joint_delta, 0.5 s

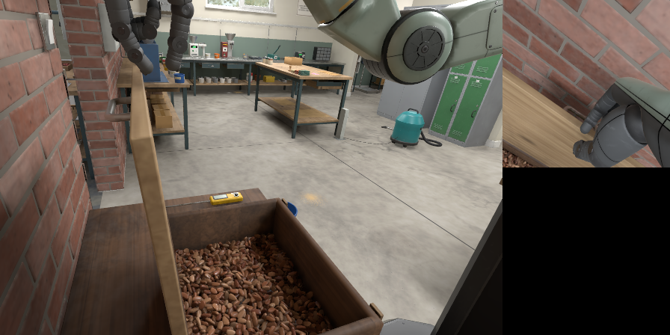R joints 16 65 69 8 -104 -12, 808 -167 527, -11 0 -99, 99 -1 -11, 5, tips 20 39 149, 21 74 150, 8 52 90, -14 49 80. Torso joints 690. Camera 834 250 568, -34 -83 -43, -94 35 6

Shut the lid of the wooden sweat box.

R486599252486638491501t500500500i500500500m500500500r500500500
